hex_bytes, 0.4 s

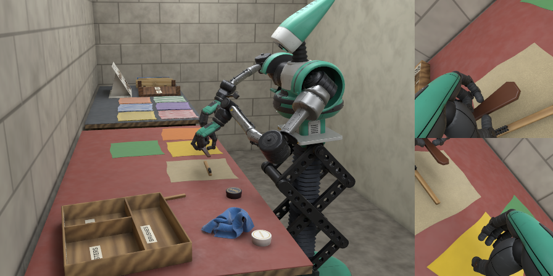R 18 516 1954, 0 100 1, -87 0 -49, 28, tips 15 25 124, 21 68 125, 4 68 125, -13 69 121, -28 71 109. L -13 544 1674, -1 100 -1, 97 1 22, 12, tips 18 -28 107, 18 -65 108, 6 -45 63, -10 -43 56, -22 -42 51. Base. Camera 641, 0 28 96, 100 0 0

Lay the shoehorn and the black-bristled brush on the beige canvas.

800800800800800800B6A8008008008008008008008008008008008008008008009A082EA027FB8007EEFFF800800800800800800800800800800800800800800800800800800
